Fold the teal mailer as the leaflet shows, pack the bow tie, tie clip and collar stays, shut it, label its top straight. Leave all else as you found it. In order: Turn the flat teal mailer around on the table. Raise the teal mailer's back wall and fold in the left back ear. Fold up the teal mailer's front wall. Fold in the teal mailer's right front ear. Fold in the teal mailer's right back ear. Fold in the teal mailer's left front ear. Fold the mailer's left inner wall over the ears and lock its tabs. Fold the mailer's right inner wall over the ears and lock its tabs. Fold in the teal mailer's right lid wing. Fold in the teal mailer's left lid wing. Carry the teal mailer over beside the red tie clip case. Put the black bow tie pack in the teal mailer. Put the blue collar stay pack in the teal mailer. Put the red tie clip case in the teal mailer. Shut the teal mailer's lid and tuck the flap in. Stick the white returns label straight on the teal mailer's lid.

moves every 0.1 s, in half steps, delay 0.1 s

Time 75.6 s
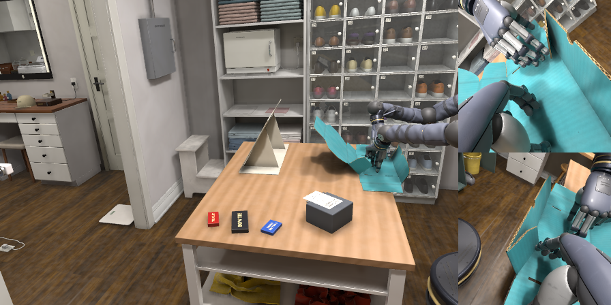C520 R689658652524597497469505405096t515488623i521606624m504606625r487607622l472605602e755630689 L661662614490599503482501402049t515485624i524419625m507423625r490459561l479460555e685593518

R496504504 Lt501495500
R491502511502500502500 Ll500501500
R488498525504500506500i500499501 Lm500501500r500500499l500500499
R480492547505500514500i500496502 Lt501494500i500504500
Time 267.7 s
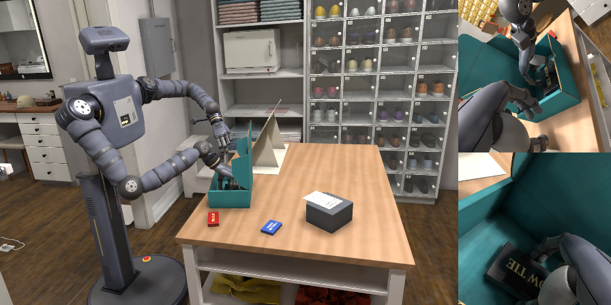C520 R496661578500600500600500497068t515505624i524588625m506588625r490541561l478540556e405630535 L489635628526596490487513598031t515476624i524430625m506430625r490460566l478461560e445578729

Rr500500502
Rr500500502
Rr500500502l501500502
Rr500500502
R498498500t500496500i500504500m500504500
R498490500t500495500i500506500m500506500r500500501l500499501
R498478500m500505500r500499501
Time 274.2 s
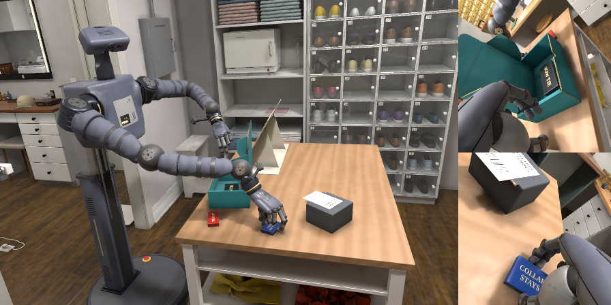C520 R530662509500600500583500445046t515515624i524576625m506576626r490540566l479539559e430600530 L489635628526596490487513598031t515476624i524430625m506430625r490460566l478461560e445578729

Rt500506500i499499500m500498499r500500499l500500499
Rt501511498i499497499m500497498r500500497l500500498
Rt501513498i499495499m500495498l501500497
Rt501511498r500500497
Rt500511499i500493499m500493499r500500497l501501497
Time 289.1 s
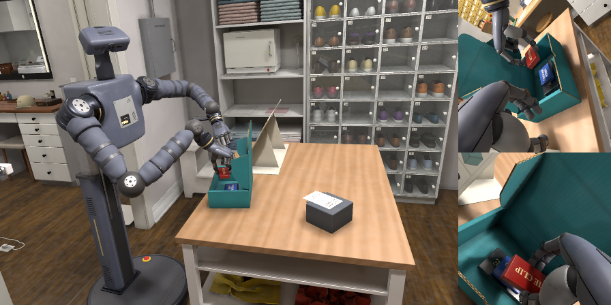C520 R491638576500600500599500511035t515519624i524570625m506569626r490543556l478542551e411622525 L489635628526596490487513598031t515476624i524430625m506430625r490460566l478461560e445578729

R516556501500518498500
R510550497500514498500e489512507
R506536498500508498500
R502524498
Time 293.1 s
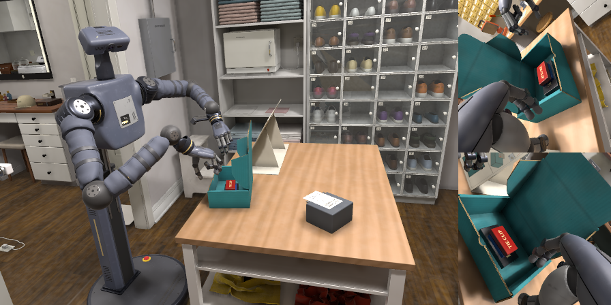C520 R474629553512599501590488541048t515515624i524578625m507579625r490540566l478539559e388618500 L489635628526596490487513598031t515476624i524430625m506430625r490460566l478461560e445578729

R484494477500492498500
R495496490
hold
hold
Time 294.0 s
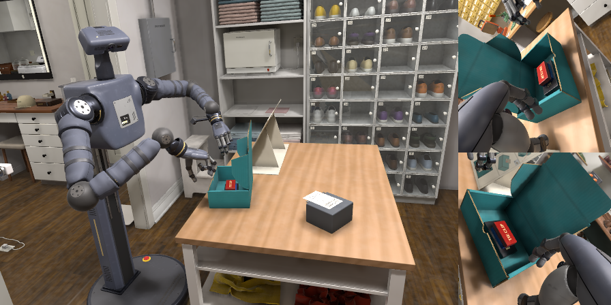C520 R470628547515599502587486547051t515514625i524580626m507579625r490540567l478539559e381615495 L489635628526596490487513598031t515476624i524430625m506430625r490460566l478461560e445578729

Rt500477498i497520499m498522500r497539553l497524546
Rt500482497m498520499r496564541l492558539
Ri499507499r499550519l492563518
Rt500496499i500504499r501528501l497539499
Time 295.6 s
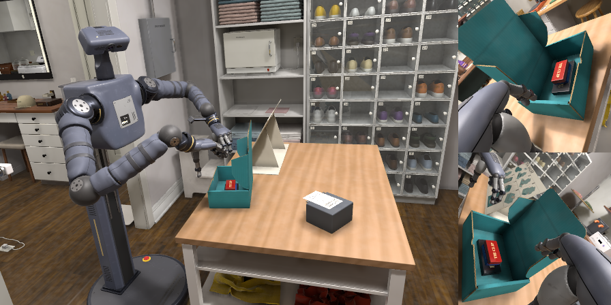C520 R480613541526594520561468573096t515488623i521606624m504606625r488607622l472604602e386609492 L487636626509598481443520580090t515506625i524401626m506401625r490460566l478461560e443579730

R550442496511472493500 L494502498484456523500
R561442511506484502500 L494502496484456523500
R568444523503492510500 L492502497484456523500
R572446532501496514500 L492502497482458525500
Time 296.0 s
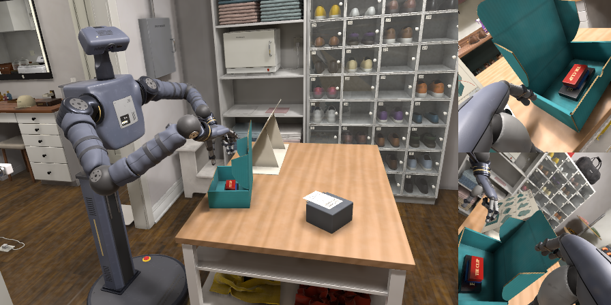C520 R492600541523592532546461580096t515488623i521606624m504606625r488607622l472604602e401603496 L485636625500596471418517554091t515506625i524400626m506401625r490460566l478461560e442582730

R573448536501500514500 L492504497482458525500
R571454540501500512500 L494502498484458523500e504510494
R566470549499500510500 L503502492484460521500
R560488559 L515504485485466519500
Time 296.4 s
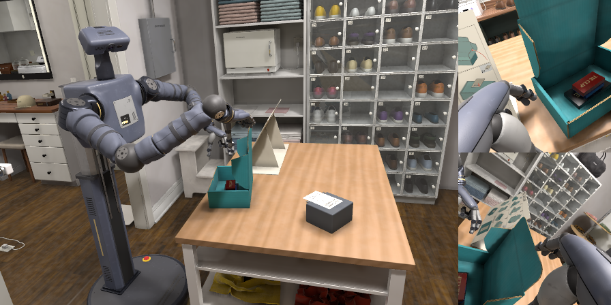C520 R507589549513593533548465580096t515488623i521606624m504606625r488607622l472604602e420590505 L484636624495591458403506524091t515506625i524400626m506401625r490460566l478461560e442585729

R546508558 L542506475485476515500
R532522551500502500500 L565508465487486509500
R517536539 L559512460490492505500
R506544527 L543518461494496502500
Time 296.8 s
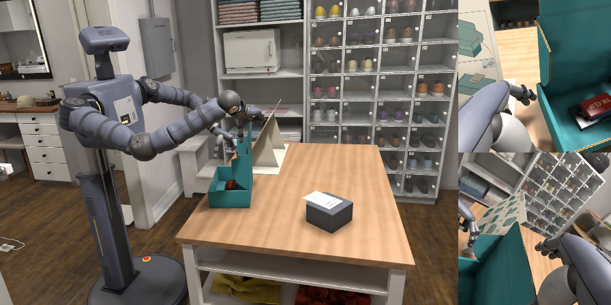C520 R516592561511594532549466580096t515488623i521606624m504606625r488607622l472604602e429585516 L494638618494585448400498508091t515506625i524400626m506401625r490460566l478461560e446592723

R499536518 L521522467496498500500
R497524512 L504526476
R497512508 L497526488
L498524496
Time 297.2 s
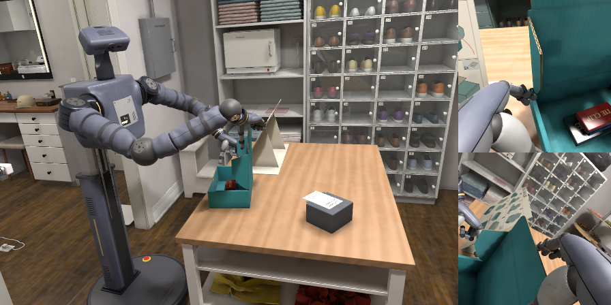C520 R516599565512594533549466580096t515488623i521606624m504606625r488607622l472604602e429590518 L498643611494584446400497507091t515506625i524400626m506401625r490460566l478461560e449600717

L500524500
L498526500
L496530498t498497500
L496536498
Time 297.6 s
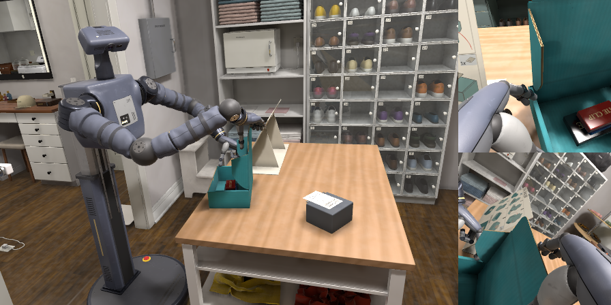C520 R516599565512594532549466580096t515488623i521606624m504606625r488607622l472604602e429590518 L498645612494583445400498507093t518508624i525401626m506401625r490460566l478461560e449601716

Lt496496500
Lt494495500
L494534494t493494501i497500499
Lt492494501i496500499
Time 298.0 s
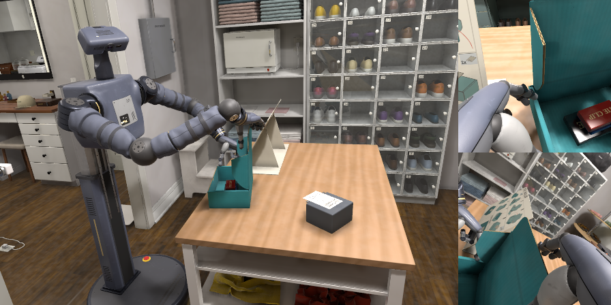C520 R516599565512594532549466580096t515488623i521606624m504606625r488607622l472604602e429590518 L498645612494583444400498508093t519509623i526401626m506401625r490460566l478461560e449601716

Lt491493501
R504502496 Lt490492501i495501500
R498502496
R488504497 Lt490491502
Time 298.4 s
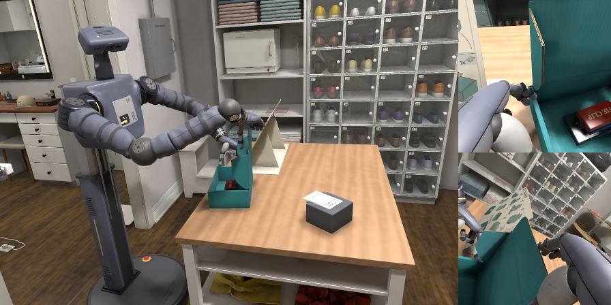C520 R516599565512594532549466580096t515488623i521606624m504606625r488607622l472604602e429590518 L498645612493583444400498508093t518509623i525400625m506401625r490460566l478461560e449601716

R472506504500504500500e474520472 Lt489491502i496502501
R451504514498508500500 Lt489490501
R434506523498510502500 Lt489490501
R428506527498510502500 Lt489490501
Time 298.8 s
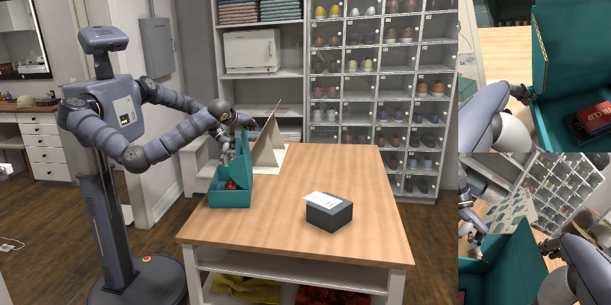C520 R506599567514594531552467578096t515488623i521606624m504606625r488607622l472604602e424595512 L498645611494583444400498508092t517508624i523400625m506401625r490460566l478461560e449601716

R430510529496510502500 Lt489490501
R430514529496510502500 Lt489489500
R432520529498510502500 Li497503501
R434528529498510504500i502500500 Lt488489500
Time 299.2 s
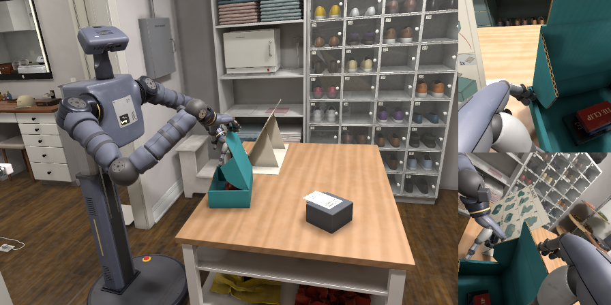C520 R490601574516595527559469574096t515488623i520606624m504606625r488607622l472604602e414602506 L498645611493583444400497508092t516508624i523400625m506401625r490460566l478461560e449601716

R436534529496510504500 Lt488488501
R438538527496510502500 Lt488488501
R442544528496510502500i502502499
R446550528496510504500i502503499 Lt488487500i498504500
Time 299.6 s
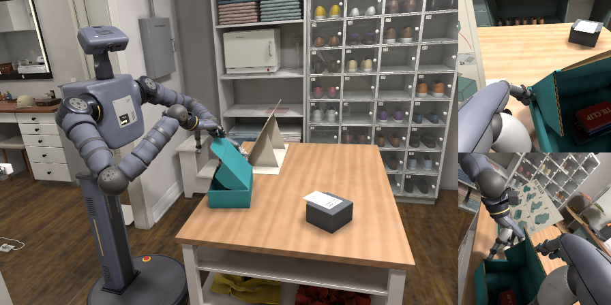C520 R475608580517596523566471570096t515488623i520603625m504606625r488607622l472604602e405608502 L498645611493583444400497508092t516507624i523400626m506401625r490460566l478461560e449601716

R450554526496510504500i502504499
R452558526496510502500i502505498
R456562527496510502500 Lt488486501i498505501
R464566525496510504500
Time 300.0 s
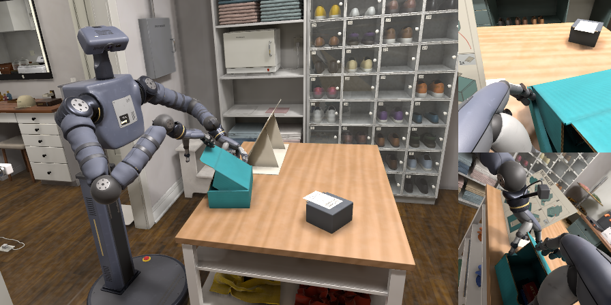C520 R463620586518597519572474565096t515488623i521607624m504606625r488607622l472604602e397615503 L498645611493583444400497507093t516508624i523399625m506401625r490460566l478461560e449601716

R470570526496510504500 Lt488485501i499506501
R474574526496512504500 Li499506502
R478576522496514502500i501499501 Li499507502
R485580517498516502500i501498501 Lt488485501
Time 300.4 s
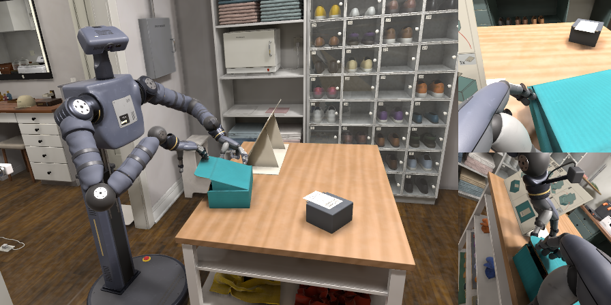C520 R455635591518597514578477558096t515488623i522608623m503607625r488607622l472604602e389624508 L498645611493583444400497507092t515507624i524399625m506401625r490460566l478461560e449601716

R491576513498518502500i499498501
R499568512500520500500 Lt488484501i498507501
R507556511500522498500m501499500
R511548509500524498500 Li498508501
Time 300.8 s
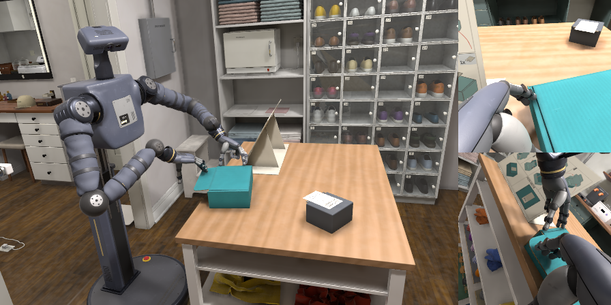C520 R453649595520597512585477546096t515488623i522606624m504607625r488607622l472604602e379633515 L498645611493583444400497507092t515507624i524399625m506401625r490460566l478461560e449601716

R515542509500524502500m501499501
R519536508500522504500
R520526504500516504500
Rm499500500r499497501
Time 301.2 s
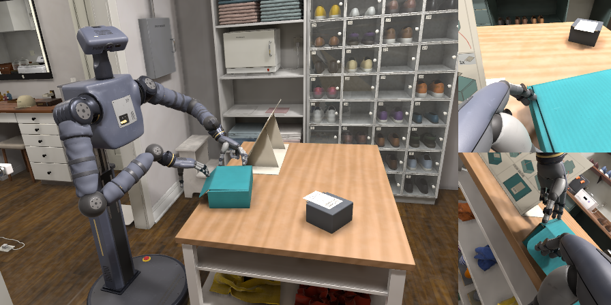C520 R455654597525596508591473531096t515488623i521606624m505606625r488609621l472604602e374638524 L498645611493583444400496508090t515506624i524401625m506401625r490460566l478461560e449601716

hold
Rr499497501
Rr498496501
R510512495 Lt488492500i497500501m500493500
R510504497497504508500 Lt488494500
R510494499498510506500r498496502 Lt488495499i497499500m500494500
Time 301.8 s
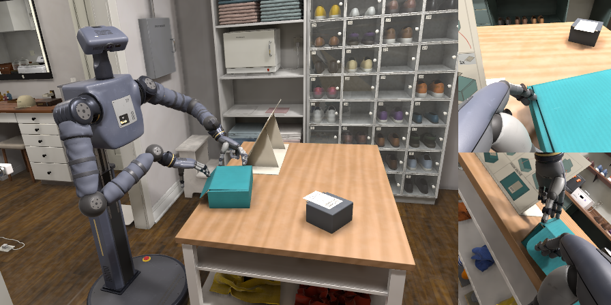C520 R455655597526596508591473530096t515488623i521606624m504606625r488608621l472604602e373639526 L498645611493583444400496508091t515506624i524401625m506400625r490460566l478461560e449601716

R512480501496514506500 Lt488496499i497497499
R512468501494516504500m500501500r497498501e531508535 L498532500t488497499i497496498
R512462505494516502500m500502500r499500500e533506537 L498522500i497495498
R510468505496514502500m500502500r501502499 L500508500i498494498
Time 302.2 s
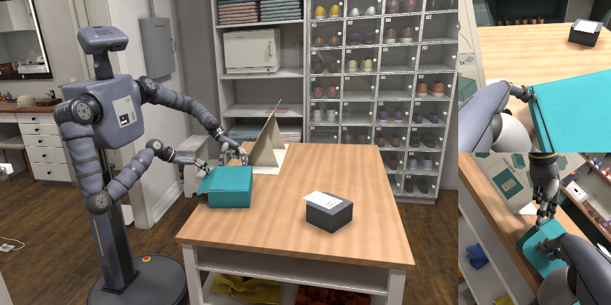C520 R456650598526597502594474523096t515488623i521606624m504605625r486604622l472604602e376641531 L498645611493583444400497508094t514506624i523401626m507394625r490460566l478461560e449601716

R508476505496512500500m500502500 L500492502502500498500t490497499
R504486502 L502476500500502498500i499498499
L504464498498504496500t501501500i501499500
Rr500501500 L508470495503514492500t509507500i502499500
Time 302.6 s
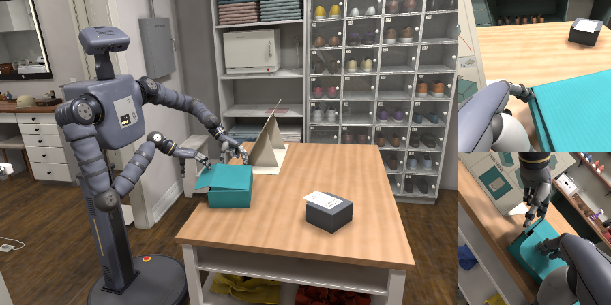C520 R457645598526597497596475515096t515488623i521606624m504607625r487606622l472604602e380642537 L498642611492583445400496508094t504503624i521395624m506394625r490460566l478461560e450600716

R500502500 L519484487511528485500t510509499
L529492484516536479500e527480486
L531498482516540477500
L531498482516542477500t501501500
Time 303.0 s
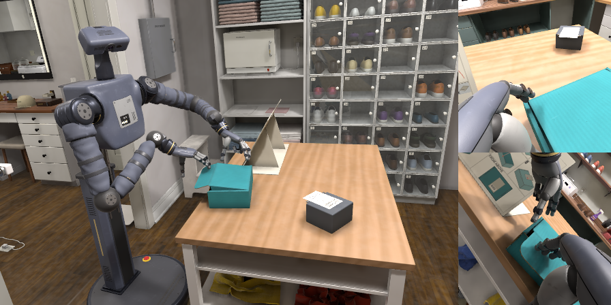C520 R457644599526597497596475515096t515488623i521606624m504607625r487607622l472604602e380642537 L502638609492587452404505526096t514511623i523394624m506394625r490460566l478461560e453596715

L531498482516542475500
Rm500499499 L531498482518542475500t501500500
L529500482518542475500
L529498482516542475500
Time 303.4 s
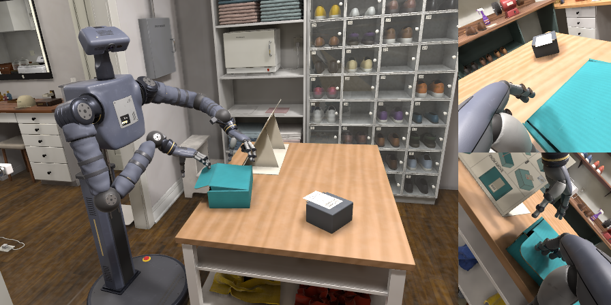C520 R457644599526597497596475515096t515488623i521606624m504607625r487607622l472604602e380642537 L509638606495594466418516556096t514512623i523394624m506394625r490460566l478461560e459593710

L529500482518542477500
R502500500m500499501 L527506484516538479500
R510496499 L521516486513532481500
R520490498 L513532493509520487500
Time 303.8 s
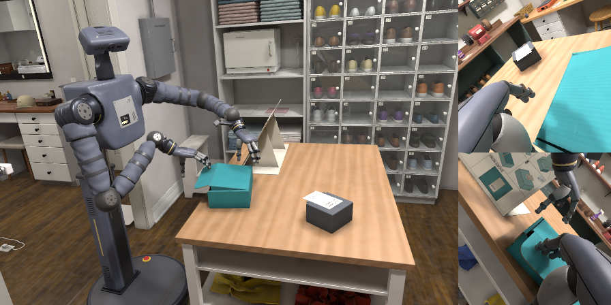C520 R458644599526597497596475515096t515488623i521606624m504606625r487607622l472604602e381642537 L515638602503598478442519580096t515512623i523394624m506394625r490460566l478461560e465590704

R530484496500500498500 L506550496
R536482497m500501500 L500558500500502500500
R538486497 L494548498
R537490495 L490534497e498508498
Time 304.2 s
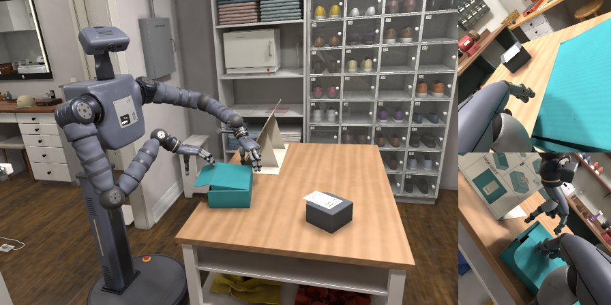C520 R463641598527596497595474515096t515488623i521606624m504606625r487607622l472604602e385641538 L517647601506598482451519585096t515512623i523394624m506394625r490460566l478461560e466593701

R537496495 L488516495
R532498496500500498500 L490506497
R524502498
R514502497i499500500 L498500500
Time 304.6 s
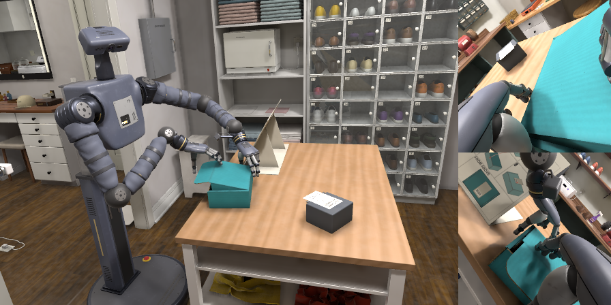C520 R471640597527596498595474516096t515488623i521606624m504606625r487607622l472604602e391639539 L515652600506598482451519585096t515512623i523394624m506394625r490460566l478461560e466595700

hold
hold
hold
hold
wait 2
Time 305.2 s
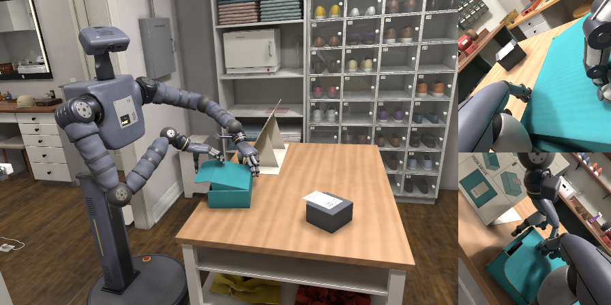C520 R473640597528596498595473516096t515488623i521606624m504606625r487607622l472604602e391639539 L515652600506598482451519585096t515512623i523394624m506394625r490460566l478461560e466595700

hold
Ri500499500
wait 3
R500500500
hold
Ri500498501
hold
hold
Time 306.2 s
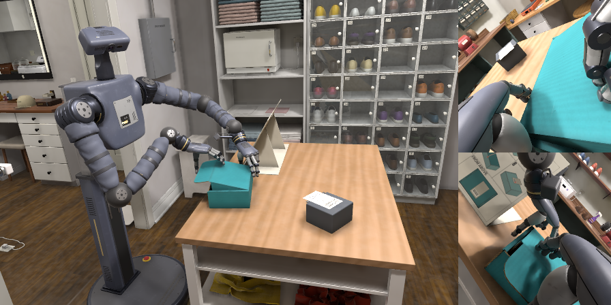C520 R473640597528596497595473516096t515488623i521606624m504606625r487607622l472604602e391639539 L515652600506598482451519585096t515512623i523394624m506394625r490460566l478461560e466595700

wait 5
Ri500498500
hold
Ri500497500
Ri500495502
Ri500492503
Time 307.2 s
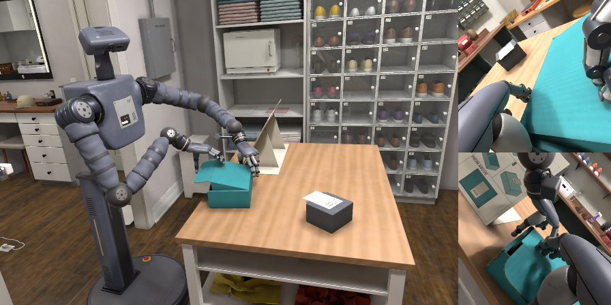C520 R473640597528596497595473515096t515488623i521605624m504606625r487607622l472604602e391639539 L515652600506598482451519585096t515512623i523394624m506394625r490460566l478461560e466595700

Ri500491503
Ri500493501
hold
hold
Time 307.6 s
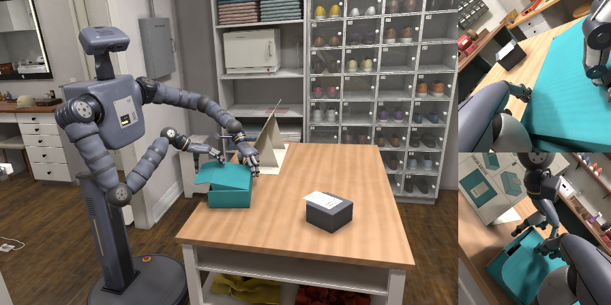C520 R473640597528596497595473515096t515488623i521600626m504606625r487607622l472604602e391639539 L515652600506598482451519585096t515512623i523394624m506394625r490460566l478461560e466595700

Ri499497501
Ri499496501
Ri499495502
Ri500495501
Ri500494501
Ri500495501
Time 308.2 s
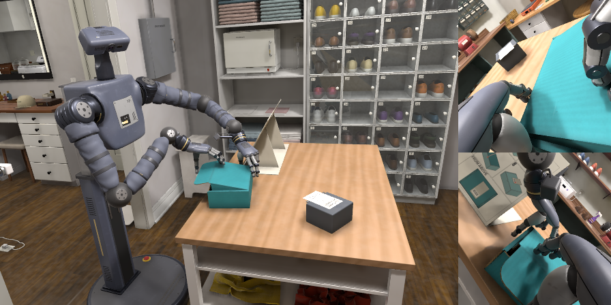C520 R473640597528596497595473516096t515488623i520598626m504606625r487607622l472604602e391639539 L515652601506598482451519585096t515512623i523394624m506394625r490460566l478461560e466595700

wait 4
Ri500496501
hold
Ri500497500
Ri500499500
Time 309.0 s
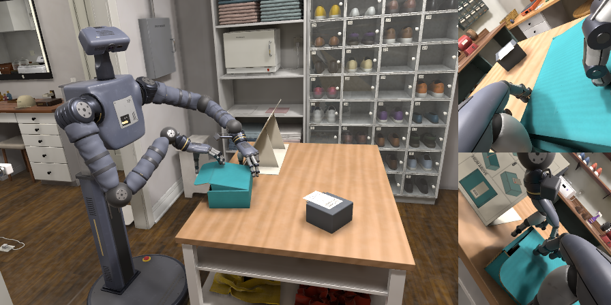C520 R473640597528596497595473515096t515488623i521596627m504606625r487607622l472604602e391639539 L515652600506598482451519585096t515512623i523394624m506394625r490460566l478461560e466595700

hold
Ri500499500
Ri500499500
hold
hold
Ri500499500
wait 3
Ri500498501
hold
Ri500497501
R502502500
R506504498498502496500
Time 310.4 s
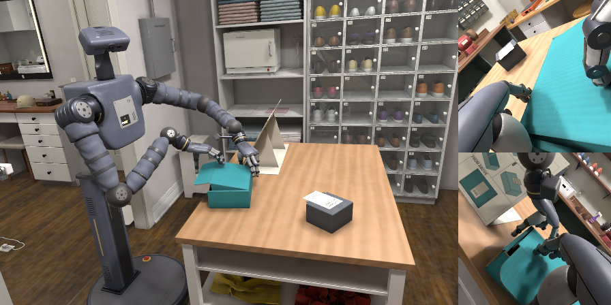C520 R473640597528596497595473515096t515488623i521597627m504606625r487607622l472604602e391639539 L515652600506598482451519585096t515512623i523394624m506394625r490460566l478461560e466595700

R510504499499502492500 L498500498500502500500
R514504499499500490500
R518500497499500488500
R518496497499500488500i500504499 Li501500500
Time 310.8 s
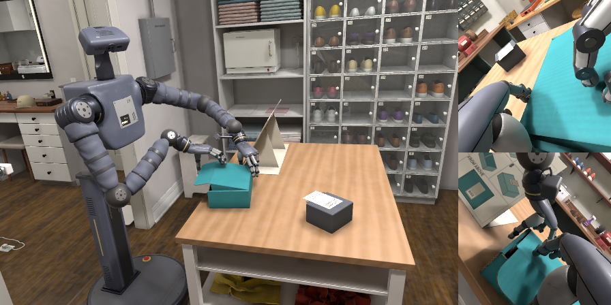C520 R476641597533594496593468515096t515486622i521594627m504606625r487607622l472604602e391639539 L514652600506598482452519586096t515512623i523394624m506394625r490460566l478461560e466595700

R520492498499500488500i500505499
R522492498499500490500t499505502i500509498e509494493
R524492496499500492500t498507502i500508498
R526494496498500494500t498509503 Li502502501
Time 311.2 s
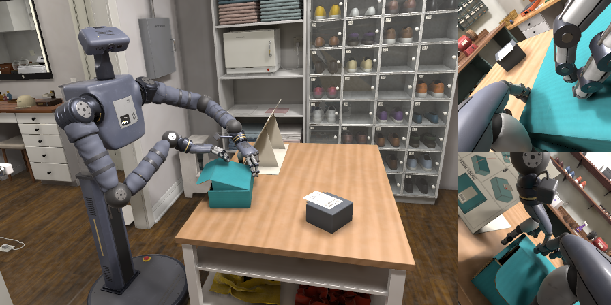C520 R480639596540591495591461515096t517482621i521602625m504606625r487607622l472604602e391639538 L515652600506598482452519585096t515512623i522392623m506394625r490460566l478461560e466595700

R526494496500500494500t497511504 Li503503501
R528494496t497512504 Li503504501
R528496496500500500500t497511503i500501500 Li503505501
R528498496500500502500 Li503506502
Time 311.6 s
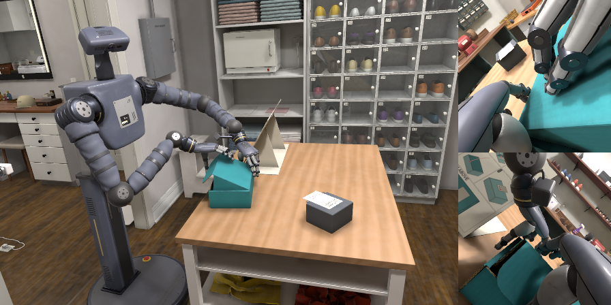C520 R485638596542590495590459515096t515487623i521605624m504606625r487607622l472604602e394637538 L515652600506598482451519585096t515512623i523393623m506394625r490460566l478461560e466595700

R528498496500500502500t498508502 Li502509503
R526498496502500502500 Li502511504
R524498496502500504500t499505501 Li502512503
R522498496t499503501 Li502510503
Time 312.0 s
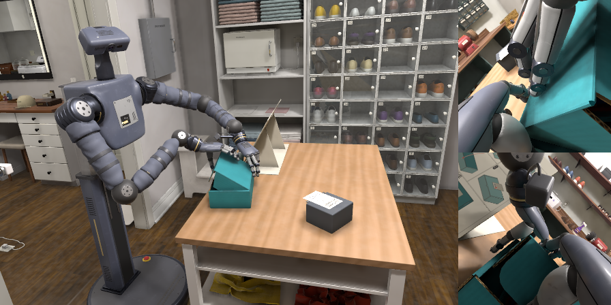C520 R490638595540592495591461515096t514491624i521604625m504606625r487607622l472604602e398636539 L515652600506598481451519585096t515512623i523395624m506394625r490460566l478461560e466594700

R516498497500500502500t499502501 Li502510502
R508500499t499501500 Li502510502
Li502510502
Rt499501500 Li501511503
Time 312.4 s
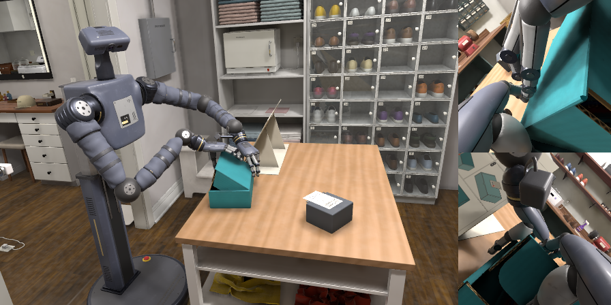C520 R493638594538592495592463515096t515490624i521604625m504606625r487607622l472604602e400634540 L515652600506598481451519585096t515512623i524400625m506394625r490460566l478461560e466594700

Li501511503
Rt499501500
Rt498501500 Li501508501
Rt498501500
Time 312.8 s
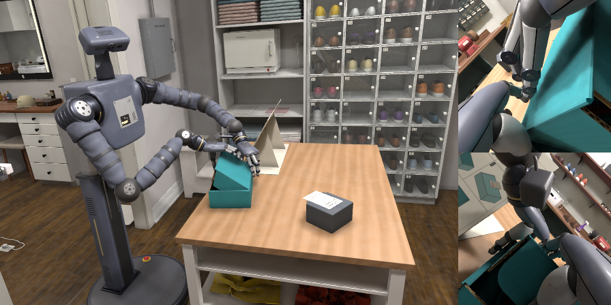C520 R493638594538592495592463515096t516489623i521604625m504606625r487607622l472604602e400634540 L515651600506598481451520585096t515512623i524401626m506394625r490460566l478461560e466594700

Rt498501500 Li501506501
Li501508502
hold
Rt498503500
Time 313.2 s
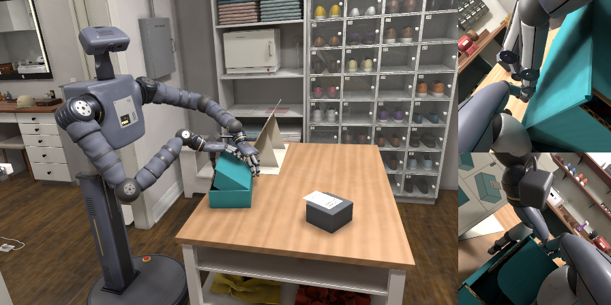C520 R493638595538592495592463515096t515488623i521604625m504606625r487607622l472604602e400634540 L515651600506598481451520585096t515512623i523400626m506394625r490460566l478461560e466594700

Li501508501
Rt498504501
hold
Li501509502
hold
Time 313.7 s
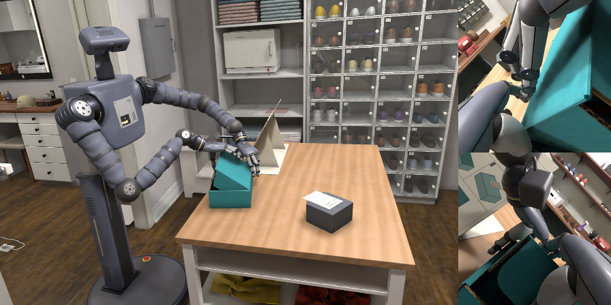C520 R493638595538592495592463515096t515489623i521604625m504606625r487607622l472604602e400634540 L515652600506598481451519585096t515512623i523402626m506394625r490460566l478461560e466594700

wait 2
Li501509502
hold
Rt499503500
Li501508501
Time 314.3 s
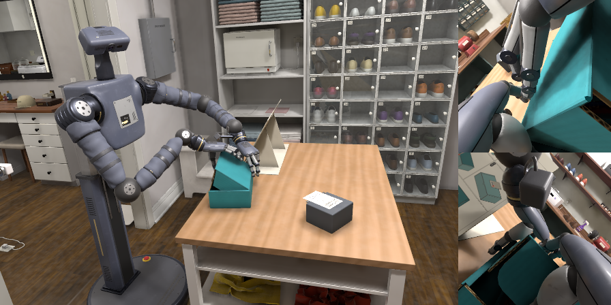C520 R493638594538592495592463515096t515490623i521604625m504606625r487607622l472604602e400634540 L515651600506598481451520585096t515512623i523402626m506394625r490460566l478461560e466594700

Li501507501
hold
hold
hold
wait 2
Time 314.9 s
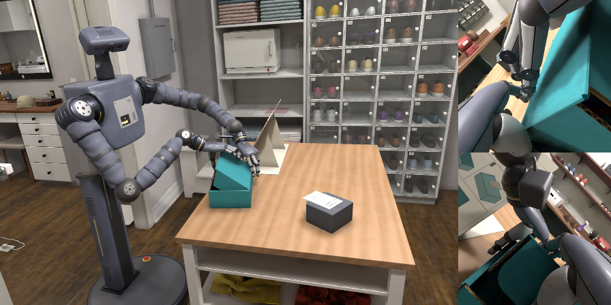C520 R493638594538592495592463515096t516491623i521604625m504606625r487607622l472604602e400634540 L515651600506598481451520585096t515512623i523402626m506394625r490460566l478461560e466594700

hold
hold
hold
Rt498502500
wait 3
